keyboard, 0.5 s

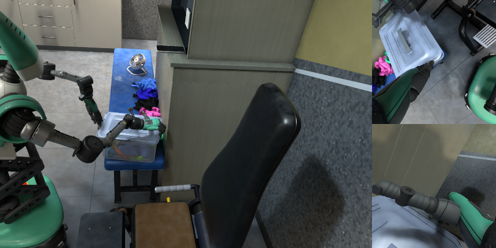R -23 1105 1417, 47 83 29, 85 -52 12, 35, tips 122 1 32, 20 45 120, 3 57 123, -11 46 115, -26 47 102. L -451 1060 1412, -56 82 -3, -82 -57 -5, 25, tips 55 -104 74, 26 -141 100, 4 -146 109, -18 -145 97, -39 -121 88. Base. Camera 1300, 7 59 80, 99 -11 0

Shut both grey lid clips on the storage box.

R> d5 r5 x3 index 4 22 11 middle 0 -4 1 L> a3 r12 z4 middle 1 -6 -6
